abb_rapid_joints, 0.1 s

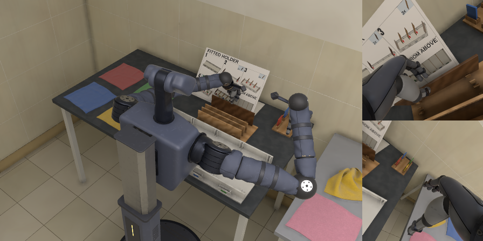R joints 59 70 -24 115 -107 97 -148, 485 -370 319, 0 0 -100, 100 0 0, 96, tips 15 -12 123, 21 106 124, 4 106 125, -13 107 122, -28 104 102. L joints 70 9 -63 62 35 -74 47, 714 34 118, 0 0 -100, -100 1 0, 21, tips 15 -29 125, 24 -65 126, 7 -64 125, -10 -41 66, -21 -39 60. Torso joints 680. Base. Camera -742 -638 1336, 62 43 -66, 59 -81 2
T_ROB_R: MoveAbsJ [59.2,69.9,-24.3,115.1,-107.2,97.1,-148.0], vmax, fine, tool0;
T_ROB_R: g_MoveTo 96.0;
T_ROB_R: Set_thumb [14.9,-12.0,123.1];
T_ROB_R: Set_index [21.1,105.6,124.2];
T_ROB_R: Set_middle [3.9,106.3,125.3];
T_ROB_R: Set_ring [-12.6,106.7,121.6];
T_ROB_R: Set_little [-28.2,104.4,102.2];
T_ROB_L: MoveAbsJ [70.3,8.8,-63.4,61.8,35.0,-73.7,46.9], vmax, fine, tool0;
T_ROB_L: g_MoveTo 20.6;
T_ROB_L: Set_thumb [15.1,-28.9,124.6];
T_ROB_L: Set_index [24.0,-64.5,125.5];
T_ROB_L: Set_middle [6.5,-64.4,125.4];
T_ROB_L: Set_ring [-9.6,-40.6,65.8];
T_ROB_L: Set_little [-21.2,-39.1,60.1];
Set_torso [680.5];
Set_base [0.0,0.0,0.0];

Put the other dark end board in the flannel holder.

T_ROB_L: MoveAbsJ [69.9,8.8,-63.5,61.5,34.7,-73.1,46.9], vmax, fine, tool0;
T_ROB_L: g_MoveTo 20.4;
T_ROB_L: Set_thumb [15.4,-28.8,124.2];
T_ROB_L: Set_index [24.2,-64.4,125.7];
T_ROB_L: Set_middle [6.5,-64.6,125.5];
T_ROB_L: Set_ring [-9.6,-40.6,65.7];
T_ROB_L: Set_little [-21.0,-39.1,60.2];
